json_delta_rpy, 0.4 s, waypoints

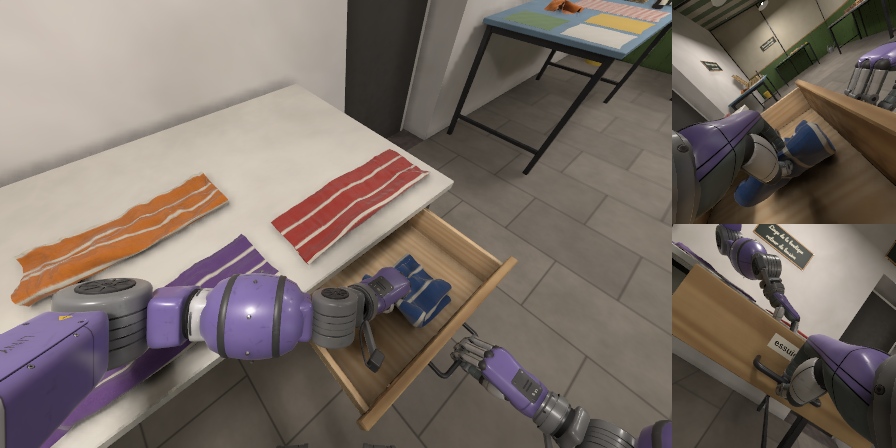R 281 -251 688, 47 40 -78, 60 50 62, 0, tips 15 44 123, 17 53 124, 4 52 123, -12 55 122. L 387 -124 733, 18 -21 -96, -62 73 -28, 0, tips 16 -43 122, 21 -58 125, 4 -58 124, -13 -56 121. Base. Head 0 52. Camera 170 0 1279, 62 0 -79, 0 -100 0

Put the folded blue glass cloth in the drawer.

{"right": {"position": {"x": -1.0, "y": -3.1, "z": 3.9}, "rotation": {"roll": -0.1, "pitch": 0.0, "yaw": -0.3}, "thumb": {"thumb_x": 3.8, "thumb_y": 27.8, "thumb_z": -15.0}, "index": {"index_x": 2.5, "index_y": -15.5, "index_z": -7.2}, "middle": {"middle_x": 0.4, "middle_y": -4.9, "middle_z": -2.8}, "ring": {"ring_x": 0.6, "ring_y": -4.2, "ring_z": -1.9}}, "left": {"position": {"x": -19.4, "y": 22.6, "z": -28.6}, "rotation": {"roll": -2.0, "pitch": -1.4, "yaw": 0.0}, "thumb": {"thumb_x": 0.8, "thumb_y": -9.9, "thumb_z": -4.0}, "index": {"index_x": -1.0, "index_y": 7.0, "index_z": -2.3}, "middle": {"middle_x": 0.1, "middle_y": 2.0, "middle_z": -1.0}, "ring": {"ring_x": 0.0, "ring_y": 0.3, "ring_z": -0.1}}, "base": {"forward": 0.1, "left": 0.0, "turn_left": 0.0}, "head": {"pan": 0.0, "tilt": 0.1}}
